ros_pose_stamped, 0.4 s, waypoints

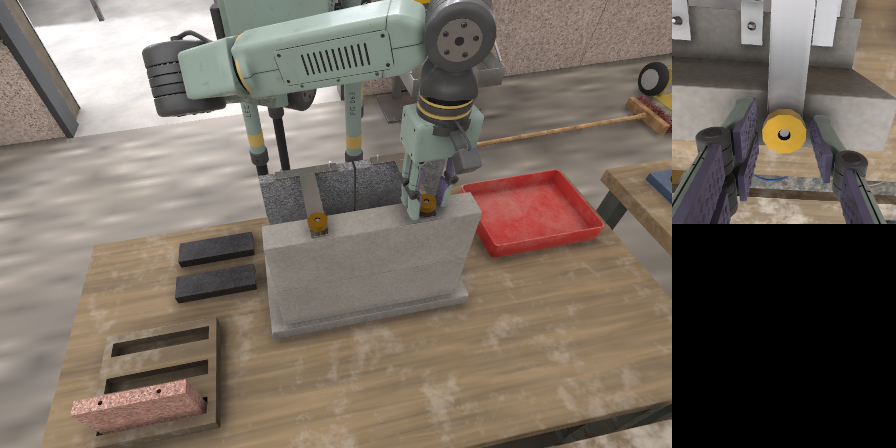R 603 274 285, 0 0 -100, -32 95 0, 37. Base. Camera 1032 190 711, -66 -8 -75, -8 100 -4
pose: {position: {x: 0.6026, y: 0.2744, z: 0.2854}, orientation: {x: -0.165, y: 0.986, z: -0.001, w: 0.002}}
gripper: {position: 0.0371}
base: {forward: 0.0000, left: 0.0000, turn_left: 0.000}

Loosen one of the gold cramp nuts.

pose: {position: {x: 0.6029, y: 0.2746, z: 0.2853}, orientation: {x: 0.263, y: 0.965, z: -0.001, w: 0.001}}
base: {forward: -0.0001, left: -0.0002, turn_left: 0.000}
